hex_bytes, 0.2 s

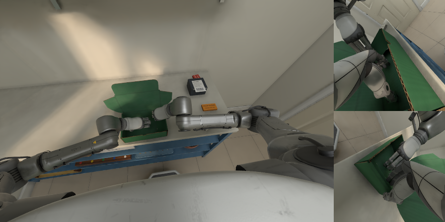R -22 601 371, 7 84 54, -97 18 -17, 33, tips 15 28 134, 25 80 136, 7 74 135, -11 74 131. L -167 662 322, -4 94 35, -97 5 -24, 92, tips 10 4 133, 23 -104 135, 7 -104 135, -11 -105 131. Base. Head -8 56. Camera 1479, 0 83 56, 100 0 0

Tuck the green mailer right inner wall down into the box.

8017DF75B7D49B3815B02800800800800800800800800800800800800800800800800800800236800800800800800800800800800800800800800800800800800
